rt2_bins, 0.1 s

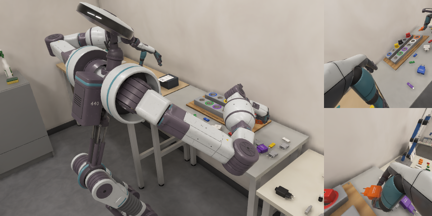R 763 -307 104, 34 15 -93, 43 -90 1, 23, tips 21 27 153, 23 85 155, 9 56 79. L 535 397 325, 0 0 -100, -97 26 0, 119, tips 22 14 152, 30 -130 154, 6 -130 154. Base. Camera -432 -1093 1008, 49 72 -50, 79 -61 -9

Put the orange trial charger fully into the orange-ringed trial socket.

0 128 133 132 122 138 148 238 128 128 128 128 128 128 128 128 128 128 128 128 128 128 128 0 128 128 128 128 128 128 128 128 128 128 128 128
